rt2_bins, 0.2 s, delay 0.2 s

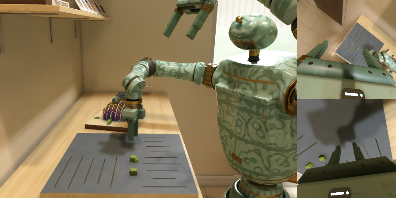R 528 -197 66, 0 -1 -100, -68 -73 1, 37. L 522 107 473, 53 0 -85, 0 -100 0, 110. Base. Camera 916 751 490, -42 -87 -26, -90 43 2

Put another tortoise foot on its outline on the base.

0 141 159 127 128 128 124 168 128 128 128 128 128 128 0 128 128 128
